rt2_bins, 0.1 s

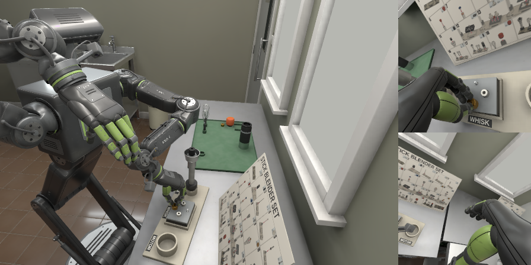R 392 -245 443, 0 0 -100, 100 0 0, 96, tips 15 -12 123, 21 106 124, 4 106 125, -13 107 122, -28 104 102. L 415 -30 79, 0 -1 -100, -76 -65 0, 3, tips 15 -38 124, 24 -56 126, 6 -56 125, -10 -40 66, -21 -39 59. Base. Camera 709 -552 721, -32 80 -51, 92 39 3

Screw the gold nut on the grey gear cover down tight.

0 128 128 128 128 128 128 0 128 128 128 128 128 128 128 128 128 128 128 128 128 128 128 128 128 128 128 128 152 245 128 128 128 128 128 128 128 128 128 128 128 128 128 128 128 128 128 128
